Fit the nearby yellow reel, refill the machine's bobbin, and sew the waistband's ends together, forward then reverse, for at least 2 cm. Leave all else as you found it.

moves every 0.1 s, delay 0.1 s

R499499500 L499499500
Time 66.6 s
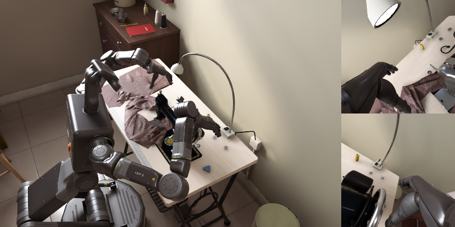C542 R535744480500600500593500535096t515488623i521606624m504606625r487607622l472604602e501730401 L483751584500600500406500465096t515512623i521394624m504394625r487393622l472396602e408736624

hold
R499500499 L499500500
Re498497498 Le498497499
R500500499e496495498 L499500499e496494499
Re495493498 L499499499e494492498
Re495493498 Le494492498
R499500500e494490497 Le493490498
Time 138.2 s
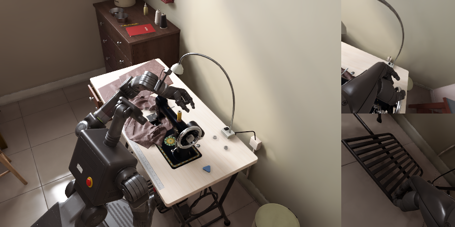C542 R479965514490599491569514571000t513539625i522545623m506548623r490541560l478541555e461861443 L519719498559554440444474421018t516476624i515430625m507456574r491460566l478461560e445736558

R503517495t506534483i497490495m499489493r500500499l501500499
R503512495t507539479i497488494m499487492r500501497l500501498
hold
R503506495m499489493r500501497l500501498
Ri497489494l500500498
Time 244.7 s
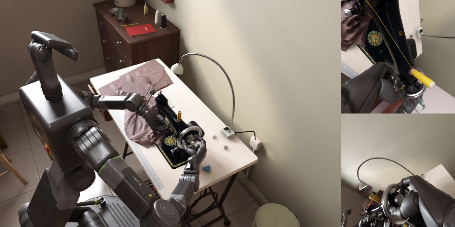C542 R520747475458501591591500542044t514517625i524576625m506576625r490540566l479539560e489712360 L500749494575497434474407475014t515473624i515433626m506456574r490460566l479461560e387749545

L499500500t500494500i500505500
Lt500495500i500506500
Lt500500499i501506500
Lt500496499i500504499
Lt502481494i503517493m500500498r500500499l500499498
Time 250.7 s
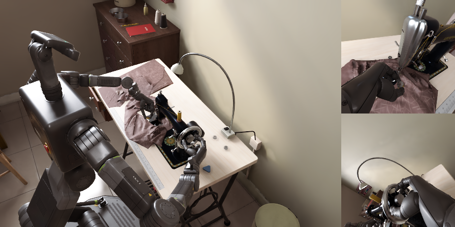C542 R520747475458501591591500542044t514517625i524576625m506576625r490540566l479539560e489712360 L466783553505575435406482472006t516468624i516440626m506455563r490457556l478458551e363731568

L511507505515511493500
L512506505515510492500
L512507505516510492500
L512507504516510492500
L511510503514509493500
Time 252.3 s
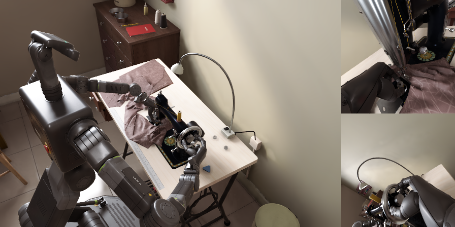C542 R520747475458501591591500542044t514517625i524576625m506576625r490540566l479539560e489712360 L477797558508595469400508498006t516468624i516440626m506455563r490457556l478458551e375736563

L500508500
L499504500
hold
hold
Lt500485496
hold
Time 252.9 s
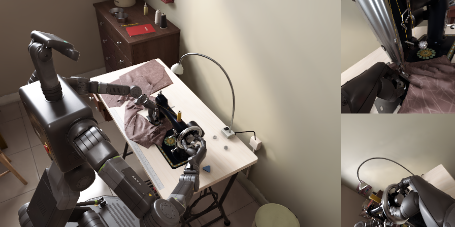C542 R520747475458501591591500542044t514517625i524576625m506576625r490540566l479539560e489712360 L477799558508595469400508498006t516468624i516439626m506455563r490457556l478458551e375736562

Lt500492498i501508498
Lt500500499i500501500
Lt500501500i500499500
Lt500502500i500499500
Lt500503500i500499499
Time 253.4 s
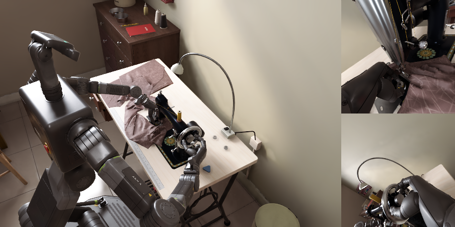C542 R520747475458501591591500542044t514517625i524576625m506576625r490540566l479539560e489712360 L477799558508595469400508498008t516469624i515437626m506455563r490457556l478458551e375736562

Lt500504500i500498499
Lt500506500i500497499
hold
Lt499505500
Lt499506501i499496501
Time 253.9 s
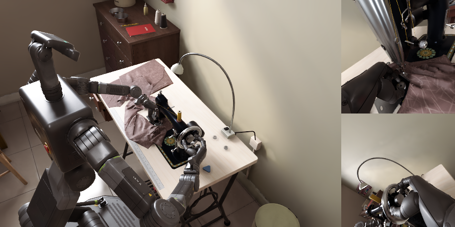C542 R520747475458501591591500542044t514517625i524576625m506576625r490540566l479539560e489712360 L477799558508595469400508498011t516471624i516436625m506455563r490457556l478458551e375736562

Lt499504501m500502512r500503510l501503509
Lt499498500i500501500m500502511r500503509l501503508
L499496500t500493499i501506498m500500506r500501505l501501504
L499490500t500495499i500505499m500500497r500500497l501500498
L499484502t500503501i499497501m500499502r500500502l500500501
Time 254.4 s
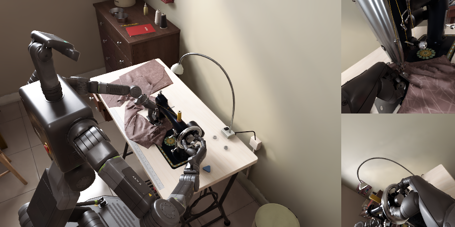C542 R520747475458501591591500542044t514517625i524576625m506576625r490540566l479539560e489712360 L477799557508595469400508498005t515468623i516439624m506457572r490459564l479460558e375736562

L497482505m500500502r500500502
L492486514500501502500r500500502l500500502
L485493526500502505500m500500502r500500501l500500501
L483499531500502506500r500500501e499489508
L485500526500501504500
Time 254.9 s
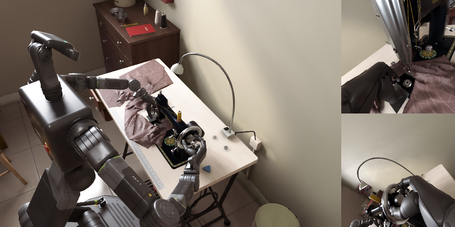C542 R520747475458501591591500542044t514517625i524576625m506576625r490540566l479539560e489712360 L473793565503595469400503499012t515472624i515435626m507457574r490460565l478461559e373733565

L490500516500501503500
L496499507
hold
hold
hold
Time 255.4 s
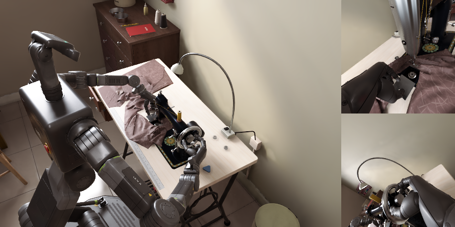C542 R520747475458501591591500542044t514517625i524576625m506576625r490540566l479539560e489712360 L470793571500595469400500501012t515472624i515434626m507457575r490460566l478461559e373730567

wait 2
L499500500t500494500i501506500
L499501501
L498502501i501506500
L498502502t500497499i500503499
L498502502t500493498i501507498m500500498r500500499l501500499
L498502502t500499500i500501500m499500500r500500501l501500500
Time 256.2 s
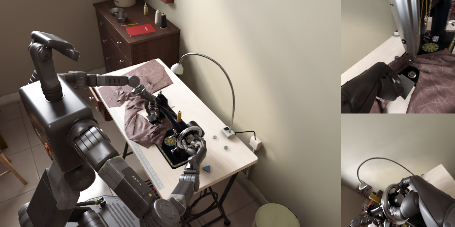C542 R520747475458501591591500542044t514517625i524576625m506576625r490540566l479539560e489712360 L470794571500595469400500501003t515466624i516441625m507457575r490460566l478461559e374731567

L498506501t500496499i500505499m500500499r500500499l500500499
L498508501t501493498i501508497m500500497r500500497l500500498
L499506500t500502501i500497501m500500501r500500501l500500501
L499503500i499494502r500500502
L501503495t498506502m500500502r500500502
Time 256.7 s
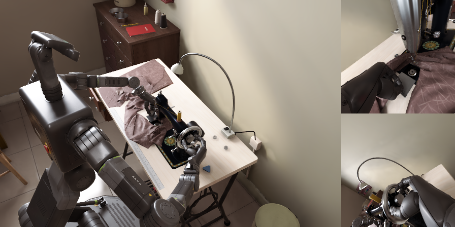C542 R520747475458501591591500542044t514517625i524576625m506576625r490540566l479539560e489712360 L469796572500595469400500500000t517461623i517447624m506457572r490460564l479461558e374732566

L504503490t498506502i499496501
L507504485t498506502i499496501
L508504482t498506502
L508504480t498506501
L507504481i500498500
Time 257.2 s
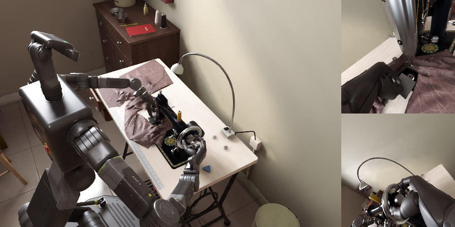C542 R520747475458501591591500542044t514517625i524576625m506576625r490540566l479539560e489712360 L473796567500595469400500500000t515463624i516441626m506457574r490460566l479461560e376732565

L506505483t499506501i500500499
L505504485
L502504490t500506501i500501500
hold
L498501499
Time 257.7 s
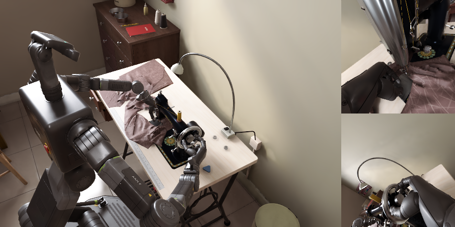C542 R520747475458501591591500542044t514517625i524576625m506576625r490540566l479539560e489712360 L477796560500595469400500500002t513466624i516441625m506457574r490460566l479461560e378733564

L497497501t502503501
L496493504
L495491507t501499500
L496493505t500496499
hold
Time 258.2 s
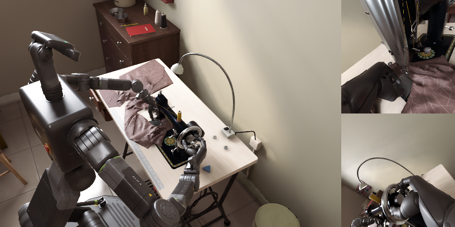C542 R520747475458501591591500542044t514517625i524576625m506576625r490540566l479539560e489712360 L476794561500595469400500501005t515469625i516441625m506457574r490460566l479461560e377732565

hold
hold
Rt505502500i500504500m500501501 Lt500499500
Rt530517498i501520499m500511502r500499505l500500501
Rt550539485i502542491m500534503r498509534l500500514
Rt548558468i502554479m499562487r494551553l492522540
